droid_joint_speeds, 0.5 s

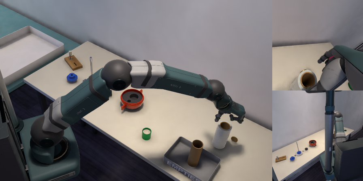R joints 16 41 72 30 16, 753 -170 161, 8 15 -99, 88 -48 0, 55, tips 15 -1 124, 15 95 125, 6 44 74. Torso joints 608. Base. Camera 29 -733 1050, 34 66 -67, 91 -42 4

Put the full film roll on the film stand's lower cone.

[-0.01, 0.00, 0.09, -0.09, 0.01, 0.48, 0.000, 0.012, 0.000, 0.000, -0.010, 0.000, 0.000, 0.000, 0.000, 0.000, 0.000, 0.000, 0.000]
